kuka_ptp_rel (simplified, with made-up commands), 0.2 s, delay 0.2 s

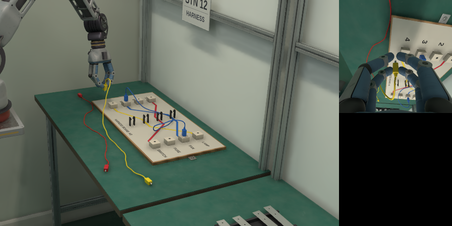R joints -31 44 97 -17 46 35, 757 245 115, 1 -24 -97, 99 15 -2, 4, tips 18 -10 146, 18 10 146, -18 12 147, -18 -13 147. Torso joints 473. Base. Camera 54 -1577 817, 45 80 -39, 88 -48 4

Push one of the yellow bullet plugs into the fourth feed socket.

PTP_REL {A1 -1.03, A2 2.44, A3 -2.77, A4 -3.80, A5 3.41, A6 3.69}
SET_middle({middle_x 0.0, middle_y -1.0, middle_z 0.0})
SET_ring({ring_x 0.0, ring_y 1.1, ring_z -1.1})
